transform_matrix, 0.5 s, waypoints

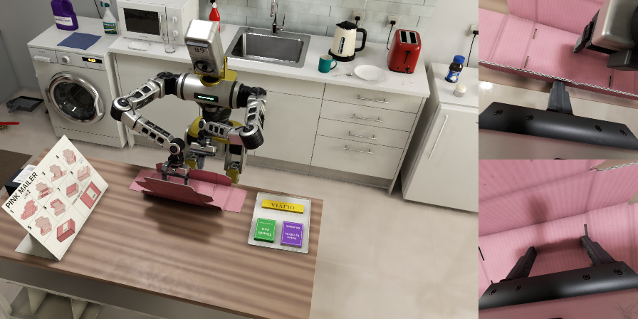R 439 -41 17, 27 1 -96, 2 -100 0, 89. L 325 38 52, 57 2 -82, 2 -100 0, 0. Base. Camera 1682 557 1373, -73 -18 -65, -26 96 3
right matrix: 0.963 0.024 0.267 0.439 0.023 -1.000 0.007 -0.041 0.268 -0.001 -0.964 0.017; gripper: 0.089
left matrix: 0.823 0.023 0.568 0.325 0.017 -1.000 0.016 0.038 0.568 -0.003 -0.823 0.052; gripper: 0.000
base: 0.000 0.000 0.000

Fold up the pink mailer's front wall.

right matrix: 0.965 0.033 0.259 0.437 0.032 -0.999 0.009 -0.041 0.259 0.000 -0.966 0.005; gripper: 0.090
left matrix: 0.839 0.028 0.543 0.360 0.022 -1.000 0.016 0.040 0.543 -0.001 -0.839 0.037; gripper: 0.001
